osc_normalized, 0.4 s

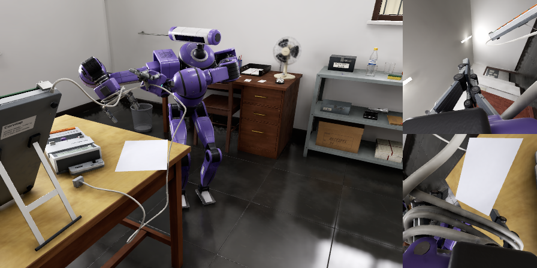R 518 -451 928, 22 50 -84, -9 -85 -53, 106. L 680 -389 1140, 76 -47 45, 25 -43 -87, 0. Camera 1815 -474 1376, -88 26 -40, 28 96 1

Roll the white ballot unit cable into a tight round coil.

[0.152, -0.184, 0.093, -0.093, -0.218, -0.283, -0.69, -0.352, 0.189, 0.096, -0.141, -0.142, 0.241, 1.00]
